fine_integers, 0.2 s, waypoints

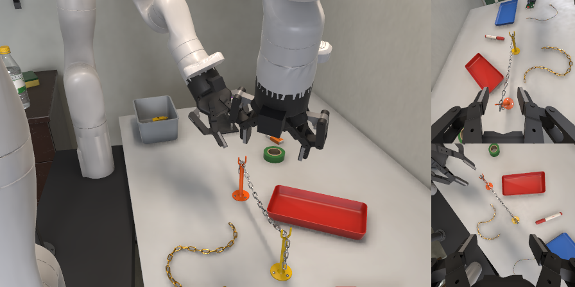R 431 -176 307, 8 34 -94, 85 -52 -12, 85. L 409 45 202, 39 -56 -73, -92 -28 -28, 50. Camera 252 -683 636, 14 84 -53, 99 -16 0
43061,-17596,30664,-25052,-13685,-3423,8530,40900,4469,20191,21166,-17563,10501,5040

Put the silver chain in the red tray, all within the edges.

43065,-17592,30663,-25051,-13685,-3423,8533,40930,4057,19989,21190,-17513,10544,5040
